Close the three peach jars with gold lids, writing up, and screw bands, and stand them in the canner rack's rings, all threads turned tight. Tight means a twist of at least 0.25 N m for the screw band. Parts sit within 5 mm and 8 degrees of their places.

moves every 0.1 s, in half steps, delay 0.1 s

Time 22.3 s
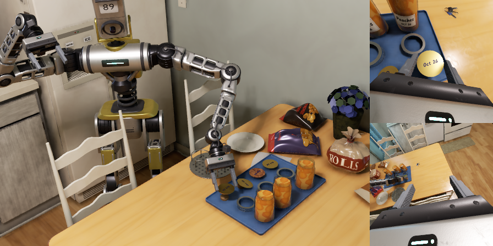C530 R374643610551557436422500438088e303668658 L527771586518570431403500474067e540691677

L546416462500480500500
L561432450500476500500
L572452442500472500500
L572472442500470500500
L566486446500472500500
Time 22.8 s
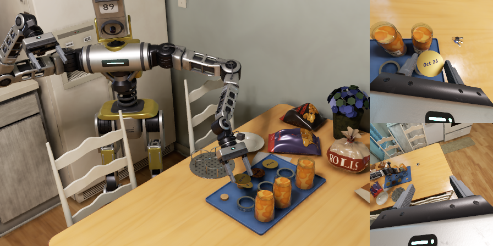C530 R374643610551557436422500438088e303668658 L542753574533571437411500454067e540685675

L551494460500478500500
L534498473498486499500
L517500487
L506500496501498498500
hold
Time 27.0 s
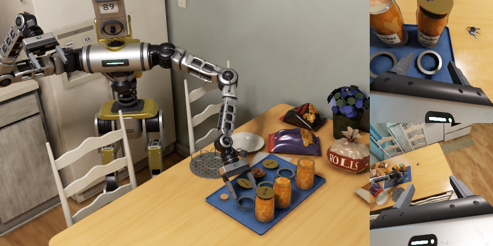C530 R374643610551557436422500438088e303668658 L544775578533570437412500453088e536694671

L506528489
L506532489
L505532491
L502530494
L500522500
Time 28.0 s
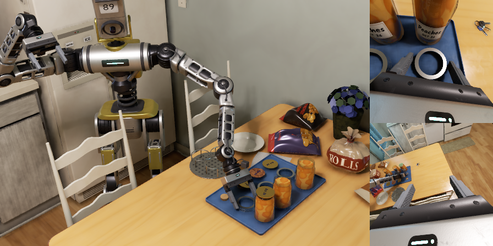C530 R374643610551557436422500438088e303668658 L545785575533571437412500453088e531701666

hold
L500500500500500500500
hold
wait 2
L500482500
L500458500
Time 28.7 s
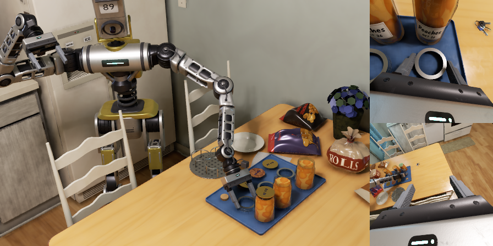C530 R374643610551557436422500438088e303668658 L545785576534571438412500453075e531701666

L500434500
L500418500
L501408498
L503406497
L506406494
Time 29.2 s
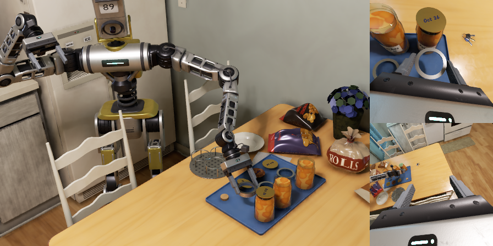C530 R374643610551557436422500438088e303668658 L545764575534570438412501453075e537691671

L511410487
L525426470
L538448456
L540488450
L533522456
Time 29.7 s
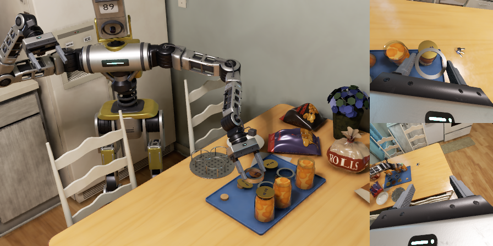C530 R374643610551557436422500438088e303668658 L552745568534570438412500453075e539684672

L521534473
L509530490
L503518499
hold
hold
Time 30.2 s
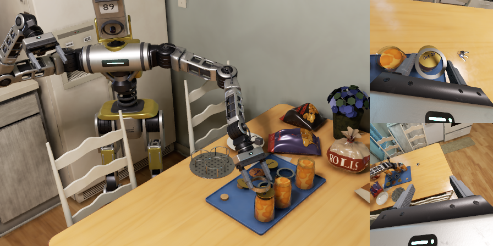C530 R374643610551557436422500438088e303668658 L556752563534570438412501453075e535687665

hold
hold
L508502490
L517502480
L518504477
L517506480
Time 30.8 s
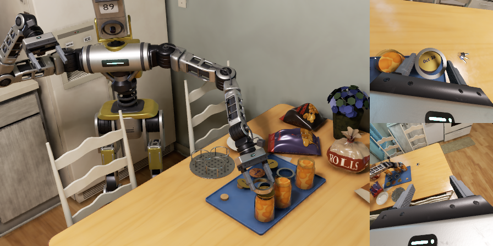C530 R374643610551557436422500438088e303668658 L558752560534571438412500453075e533688663

L511508487
L506510496e492500487
L501514498
L501516498
L502518501
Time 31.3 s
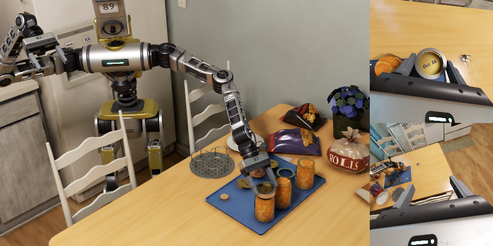C530 R374643610551557436422500438088e303668658 L560755558534570438412500453075e530689659

L500512500
hold
L500502500
hold
hold
L499500502500500500511
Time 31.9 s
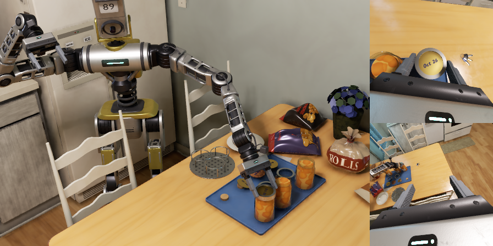C530 R374643610551557436422500438088e303668658 L560758558534570437412500453075e529691658

hold
hold
hold
L500498500
L499480502
L496464505498498499503
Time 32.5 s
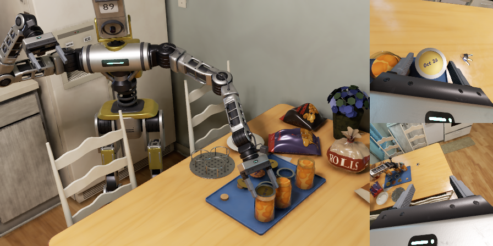C530 R374643610551557436422500438088e303668658 L560757558534571438412501453086e529691658

L489472513490494492500
L484488522482488486506
L479510525475484481500
L478522522469482479500
L476532522467482479503
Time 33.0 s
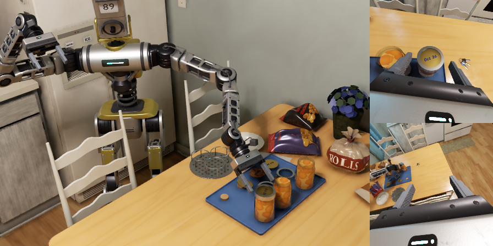C530 R374643610551557436422500438088e303668658 L556754563547556432417503444094e534690665

L477532524467482479500
L477530524471482480500
L482522517476486484500
L488514511485492489500
L496506507493496496500
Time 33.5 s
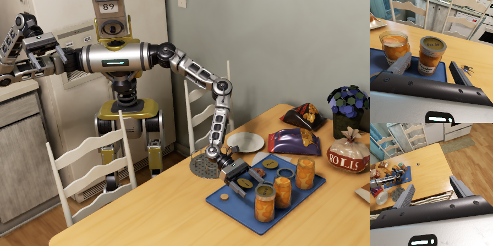C530 R374643610551557436422500438088e303668658 L551761569565529430426500432097e529703665

L499502502
hold
hold
L500500500
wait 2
L509510490
L520520477
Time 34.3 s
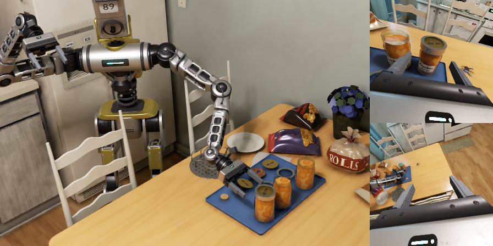C530 R374643610551557436422500438088e303668658 L550762569566527430427500431097e528704664

L527526469
L533528464
L532524466
L527518469
L523510474
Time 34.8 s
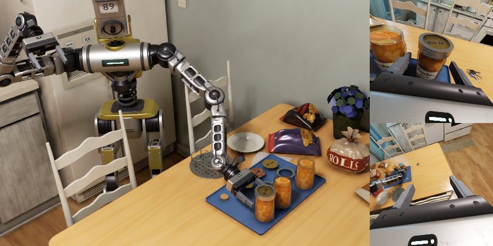C530 R374643610551557436422500438088e303668658 L558768562566527430427500431097e519710657

L516506482
L509502492
hold
L500500500
L500500500500500500470
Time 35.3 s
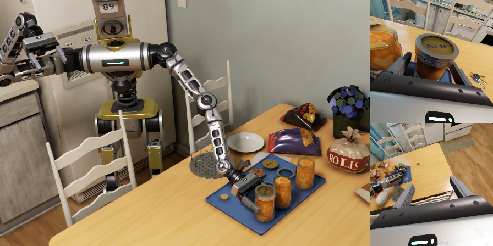C530 R374643610551557436422500438088e303668658 L561770557566527430427500432097e511712653

hold
hold
hold
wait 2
L498482499
L491462501500502500500
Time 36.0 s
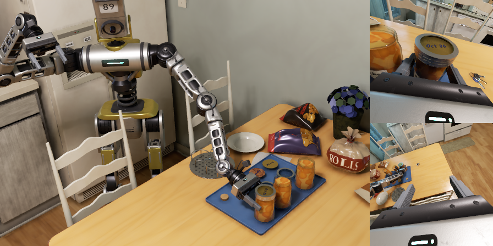C530 R374643610551557436422500438088e303668658 L561770557566527430427500432075e511712653

L467446506499510497500
L437444513497518497500
L413454516498524499500
R500502500 L406464516498528499500e541468530
R509520499496492511500 L400472516498528499500e529476522
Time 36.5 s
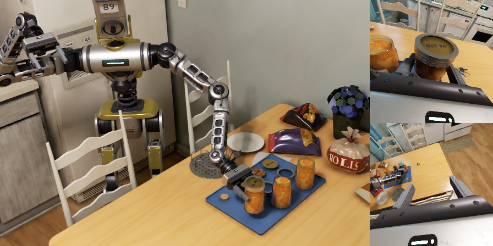C530 R375643610551557436422500438088e303668658 L549760560557528423420500441075e526704662

R519542494494482525500 L400476518496528499500e521484520
R532566487491468539500 L397482519498528499500
R541584484488458549500 L397484519498528499500
R544594483484450554500 L395488518498530499500
R545596485484444554500 L395490518496530499500
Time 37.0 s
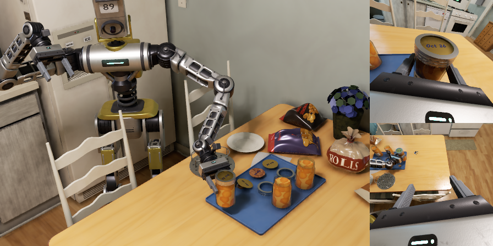C530 R381656607548567443440477423088e306671654 L522756565535528411407500463075e531700667

R545596485485442552500 L395492518496530499500
R545594483485440552503 L394494520498530499500
R545594483488438551500 L396496523500528500500e492504491
R544594483489436547500 L396494523498528499500e490504486
R544592483491434546500 L394494522498528499500
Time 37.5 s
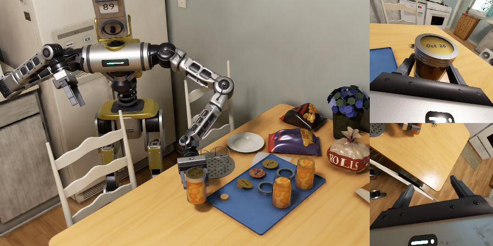C530 R394683603539581457506451413091e315677646 L494756571510527404401500490075e531701667

R544592483492434544500 L396496523500530500500
R545592483493432540500 L397498525500530500500
R545592485496430539500 L397500525498528499500
R545592485499428535500 L395502524497528501500
R544592483500426534500 L397506525499528502500e472516476
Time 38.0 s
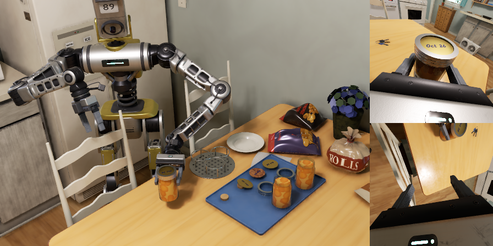C530 R406708598526592472572462442091e328682638 L465756577484527405401501517075e527705663

R544592483500426532500 L399512526500528500500
R544590483503426528500 L399516526500528500500
R544590483506424527500 L403522527500528500500
R543588485506424525500 L407528526500526500500
R540582486508426521500 L425536522498520499500
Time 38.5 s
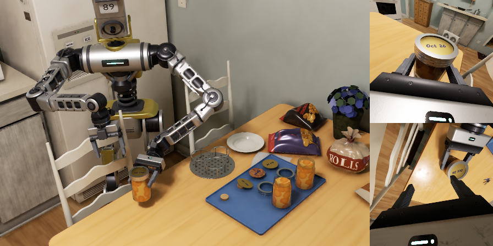C530 R418733593512599489599489505091e348686633 L438760584460527413409500542075e518711657

R536574487510430516500 L446540516497516501500e463526490
R528556490507444511500 L472536510
R519536494504458508500 L490528505500504500500
R509518497501478504500 L499516502
R503506499499492502500
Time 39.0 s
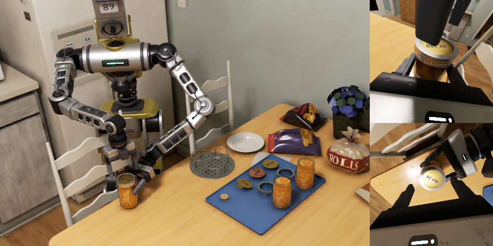C530 R427751590501600500582500558091e368690633 L425771587449526418415500553075e510717655

hold
hold
hold
R500498500
Re501488496
Re499478496
